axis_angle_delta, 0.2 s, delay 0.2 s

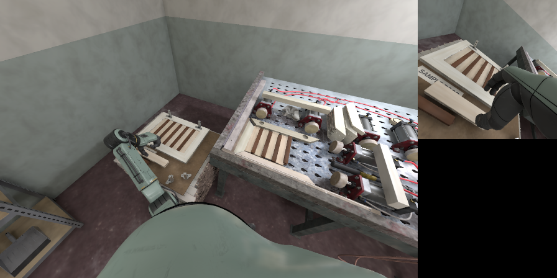R 662 184 847, 0 0 -100, 74 -68 0, 65, tips 20 14 149, 31 98 150, 8 98 150, -14 48 79. Base. Head -15 50. Camera 104 -20 1520, 62 -17 -77, -26 -97 0

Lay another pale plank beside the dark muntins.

position: 0.0 0.0 -2.3; gripper: 6.5; thumb: 0.0 0.0 0.0; index: 0.0 0.0 0.0; middle: 0.0 0.0 0.0; ring: 0.0 0.1 0.0
base: 0.0 0.0 0.0
